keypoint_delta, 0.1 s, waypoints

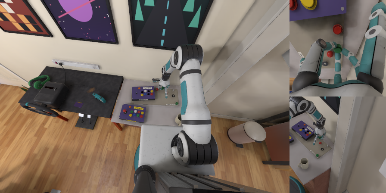R 175 923 606, 0 100 0, 86 0 52, 21, tips 0 -18 146, 105 -34 136, 11 15 145, -11 15 146, -106 -34 135. Camera 971, 0 87 48, 100 0 0

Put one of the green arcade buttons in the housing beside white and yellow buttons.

R469471492514499509488499494t500510495i495502504m496495497r505491495l506502505
